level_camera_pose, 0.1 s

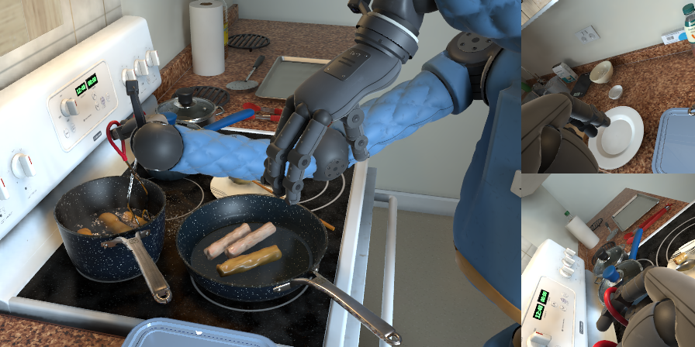R -247 446 906, -82 28 50, 56 24 79, 4, tips 11 33 122, 25 62 123, 6 45 63, -14 43 56. L 67 308 541, 0 100 0, 85 0 53, 96, tips 17 13 122, 29 -106 123, 6 -107 125, -18 -107 121. Camera 686, 0 51 86, 100 -1 0
R438612476418528550556524579004t500500500i500500500m500500500r500500500 L517577385500600500585500553096t500500500i500500500m500500500r500500500

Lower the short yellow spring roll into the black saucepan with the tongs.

R439612477418528550556517581007t500497500i500503500
